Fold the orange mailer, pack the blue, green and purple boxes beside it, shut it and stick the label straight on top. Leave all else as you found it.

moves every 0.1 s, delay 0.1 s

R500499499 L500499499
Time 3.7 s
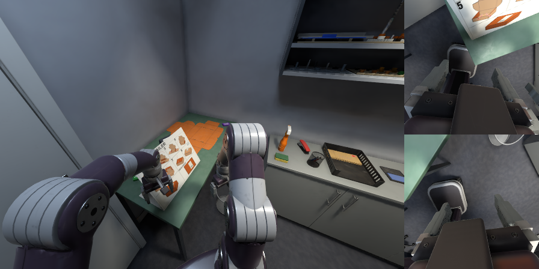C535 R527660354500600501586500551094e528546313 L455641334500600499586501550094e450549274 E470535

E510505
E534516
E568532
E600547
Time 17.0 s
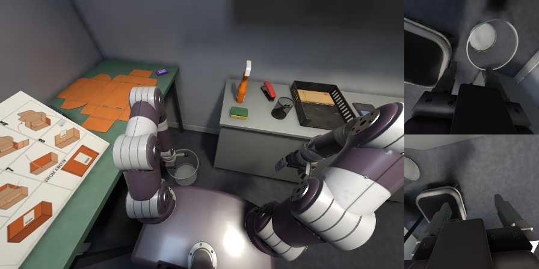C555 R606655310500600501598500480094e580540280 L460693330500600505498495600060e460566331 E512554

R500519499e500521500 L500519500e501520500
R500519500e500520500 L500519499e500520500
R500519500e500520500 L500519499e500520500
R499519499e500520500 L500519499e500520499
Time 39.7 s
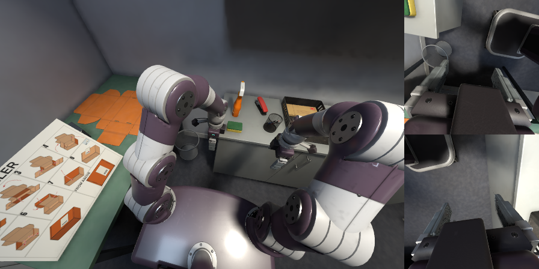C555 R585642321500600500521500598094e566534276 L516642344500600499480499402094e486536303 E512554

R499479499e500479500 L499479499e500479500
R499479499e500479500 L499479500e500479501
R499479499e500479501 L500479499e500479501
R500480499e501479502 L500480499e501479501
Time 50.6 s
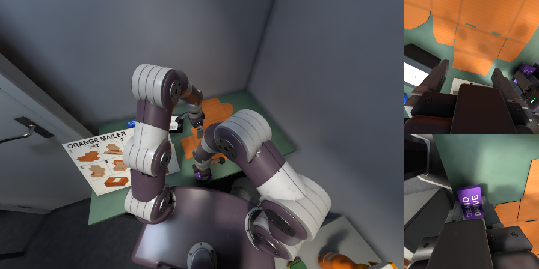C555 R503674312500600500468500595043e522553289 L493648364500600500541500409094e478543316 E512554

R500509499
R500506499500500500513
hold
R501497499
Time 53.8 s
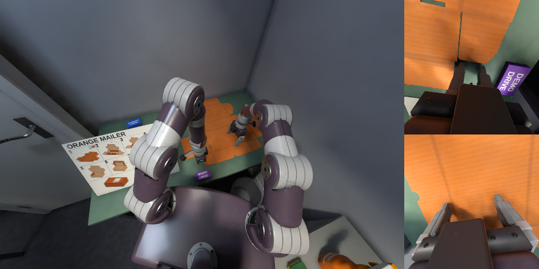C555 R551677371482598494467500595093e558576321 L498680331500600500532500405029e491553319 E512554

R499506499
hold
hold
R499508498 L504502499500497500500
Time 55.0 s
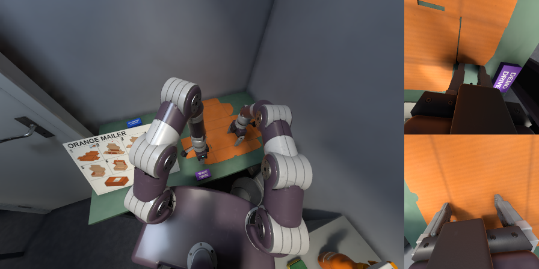C555 R551678372483598495467499594093e559576323 L500678332504599485530484406030e488555323 E512554

L502491502495504498500
L503489502496501498500
L504487502
L506484503505501501500
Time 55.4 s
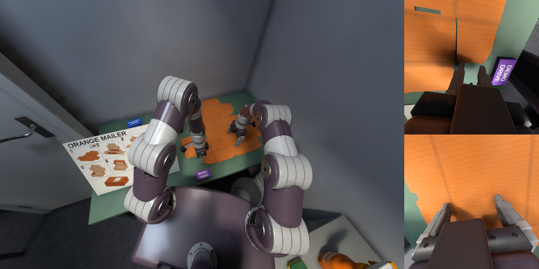C555 R551678372483598495467499594093e559576323 L500674333506598479527478406030e487553322 E512554

L509481505513503503500
L512480505517502505500
L516481506518500505500
L522484507517497504500
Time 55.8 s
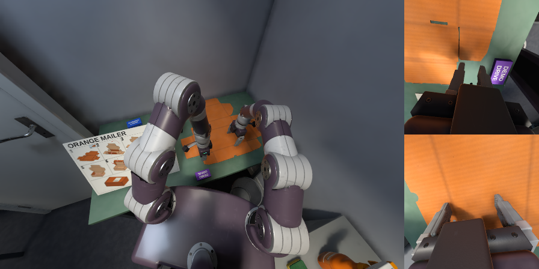C555 R551678372483598495467499594093e558576323 L505667335499600500525500403030e490545311 E512554

L526487507516494504500
L529491508511489503500
L531496510505487501500
L531504511497492498500
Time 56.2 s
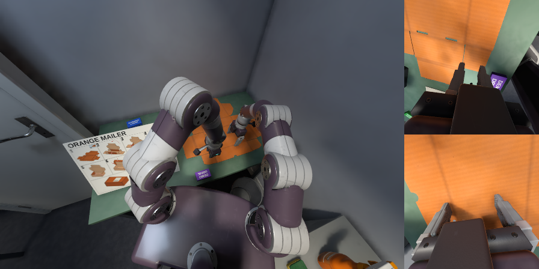C555 R551678372483598495467499594093e558576323 L515663337494599516535517408030e494544305 E512554

L529511511492499496500
L523519510489505496500
L518523508489508496500
L511524506493506496500
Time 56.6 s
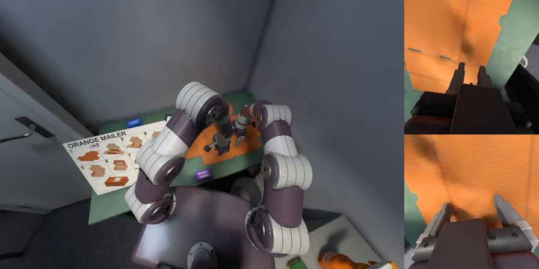C555 R551678372483598495467499594093e558576323 L526668341497600505536505407030e501551310 E512554

L506522504
L502518502
L501514501
L500507500500500500500
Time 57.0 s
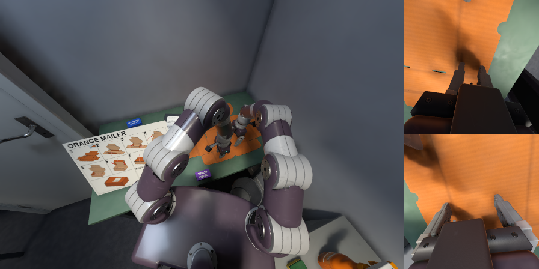C555 R551678372483598495467499594093e558576323 L528677342500600501532501405030e505559317 E512554

L500503500
hold
L500500501
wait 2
L500500502
hold
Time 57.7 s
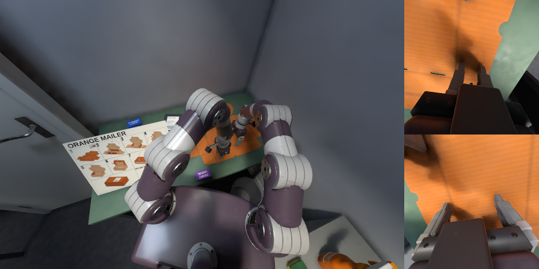C555 R551678372483598495467499594093e558576323 L528678342500600501532501405030e505560317 E512554

hold
L500500501
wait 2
L499488500
L497477499
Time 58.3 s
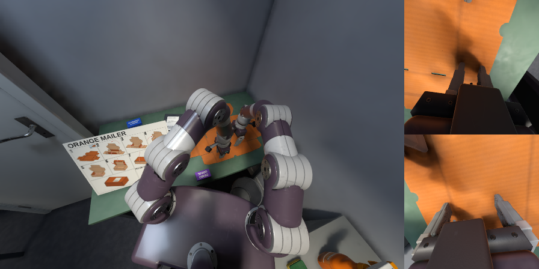C555 R551678372483598495467499594093e558576323 L528678343500600500532501405030e504559316 E512554

L485475496
L472481492
L463490488
L459497487
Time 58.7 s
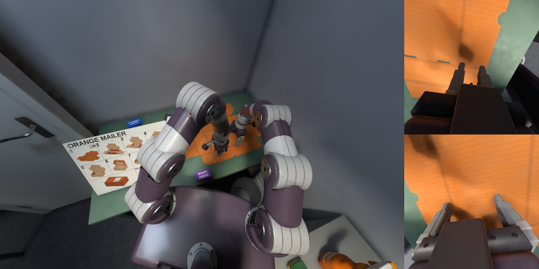C555 R551678372483598495467499594093e558576323 L523669341500600501532501405030e499552313 E512554

L458501487
L459504487
L463511488
L469518490
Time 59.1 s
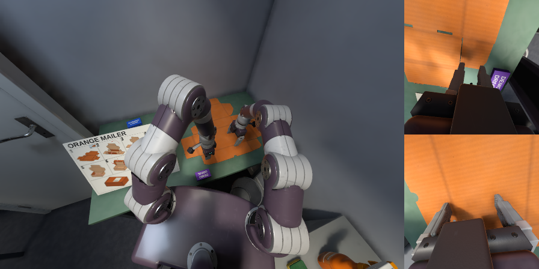C555 R551678372483598495467499594093e559576323 L504669335501600501532500405030e489547313 E512554

L481523494
L493522498
L499518500
L500513500
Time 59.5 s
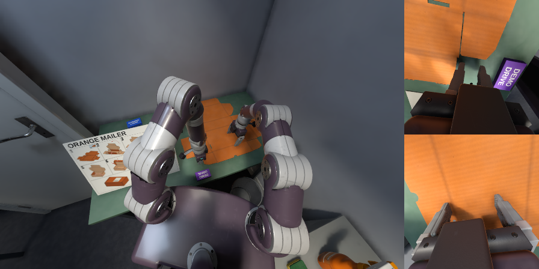C555 R551678372483598495467499594093e558576323 L498678332500600500532500405030e490553319 E512554

L500507501
hold
hold
R499511498 L506502501500497500500
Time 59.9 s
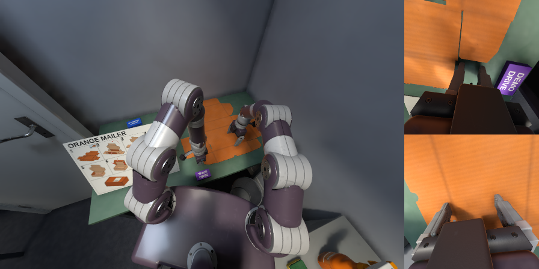C555 R551678372483598495467499594093e558576323 L498680333500600500532500405030e490554320 E512554

R499512498 L511501501500494500500
L512500502499495499500
L507500502498498499500
L504498503494499497500
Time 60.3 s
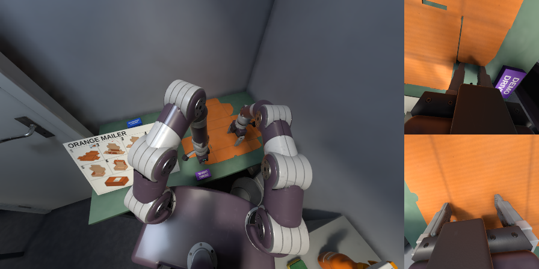C555 R551678372483598495467499594093e559576323 L500680332499600498537498407029e492554319 E512554

L504496503490501495500
L504496504490505494500
L503496504492510495500
L502494504495508497500
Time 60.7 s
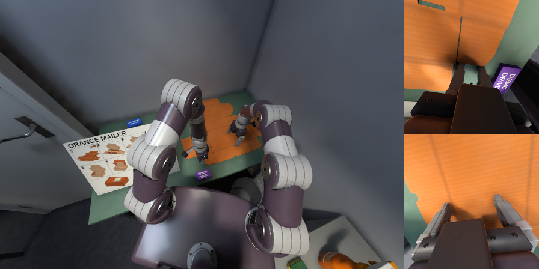C555 R551678372483598495467499594093e559576323 L501679332504599485533485407030e488556322 E512554

L502491503496503498500
L504488503496500498500
L505487503497500498500
L506484504505502500500
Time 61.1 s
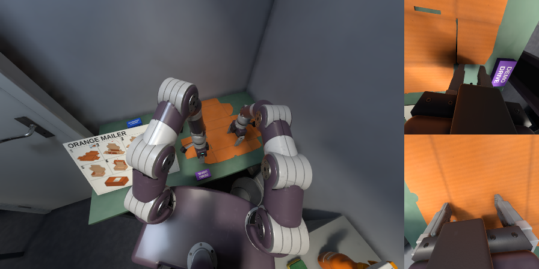C555 R551678372483598495467499594093e559576323 L501675333505597478528477407030e487554322 E512554

L507482505514503503500
R499512498 L512481506518502505500
L517481507518500505500
Re500509503 L523483508517497504500e516486476
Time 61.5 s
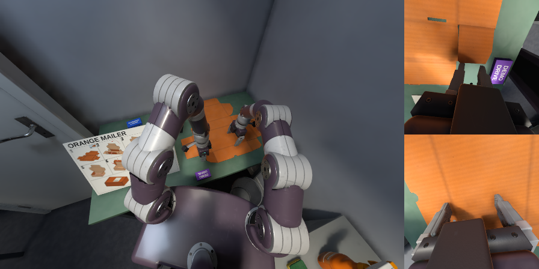C555 R551678372483598495467499594093e559577323 L504668334500600496526497403030e489546311 E512554

L528486509516494504500
L531492509511490503500
L531498510505488501500
L530505511497492498500
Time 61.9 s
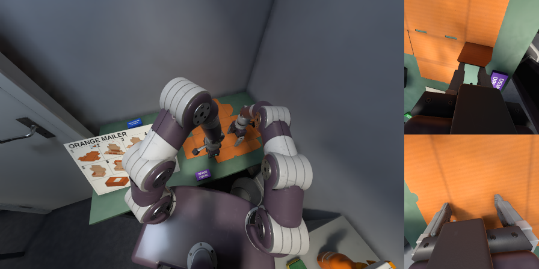C555 R551679372483598495467499594093e558578323 L513664337494599515533516407030e495545306 E512554

L529511511491499496500
L525518511489505495500
L519523509490508495500
L511524506493506496500
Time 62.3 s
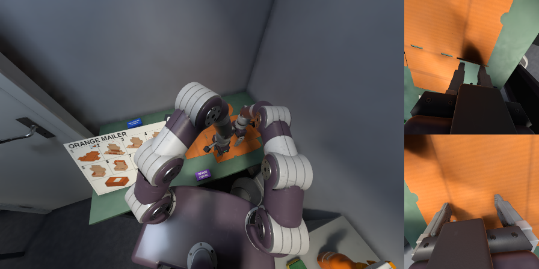C555 R551678372483598495467499594093e558577323 L526669341497600504536505407030e502554313 E512554

L506522503
L503519502
L501515501
L500508501
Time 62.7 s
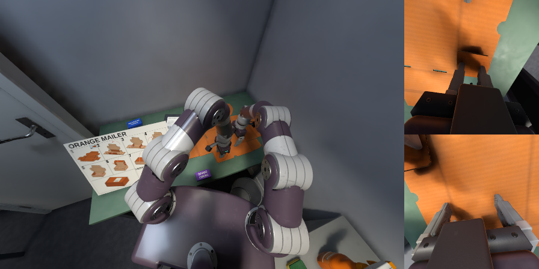C555 R551679372483598495467499594093e558577323 L529678342500600500533500405030e505560317 E512554

hold
hold
L497493499
L494485496500499500540
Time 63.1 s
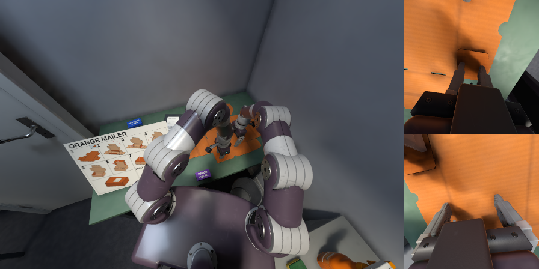C555 R551679372483598495467499594093e558578323 L529678342500600500533500405030e505560317 E512554

L488482494500499500540
L483485494500500501540
L483492495500500501528
L487498496
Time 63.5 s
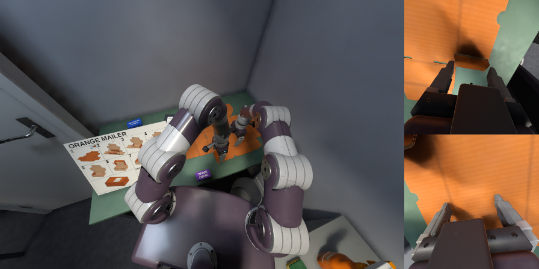C555 R551678372483598495467499594093e559578323 L523672340500600501533500406089e500553314 E512554

L492501498
L497501500
L500501501499500500500
L500501501499500500469
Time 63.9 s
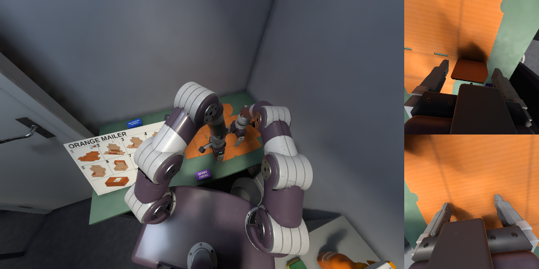C555 R551678372483598495467499594093e558578323 L521672339500600500533500406094e499553314 E512554

hold
hold
hold
hold
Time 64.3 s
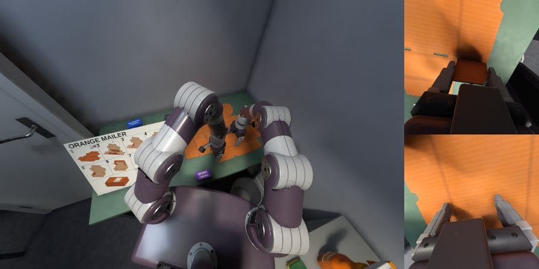C555 R551679372483598495467499594093e559577323 L521672339500600499533499406068e499553314 E512554

L500501501501500500493
L500501501501500500504
hold
L500501501501500501500
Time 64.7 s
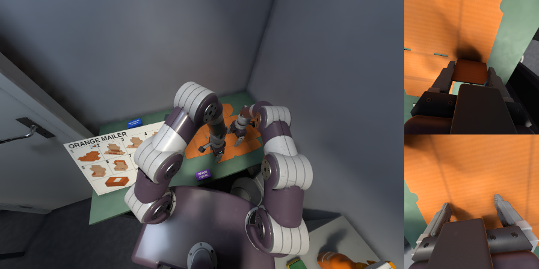C555 R551679372483598495467499594093e559578323 L521672339501600499533499406068e499553314 E512554

hold
hold
R499497498
R499484498
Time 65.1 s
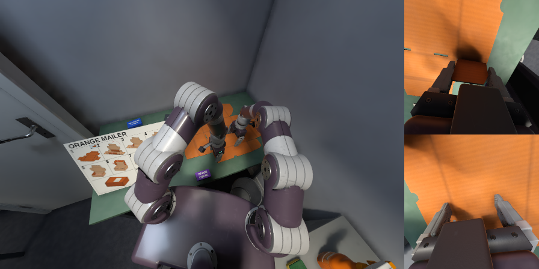C555 R551678372483598495467499594093e558577323 L521672339500600499533499406068e499553314 E512554

R501482495499503501500 L499501499501502500500
R503489489500505501500 L498501496501505500500
R505497483500508500500 L496501494501509500500
R507499481500511500500 L495501493501512501500
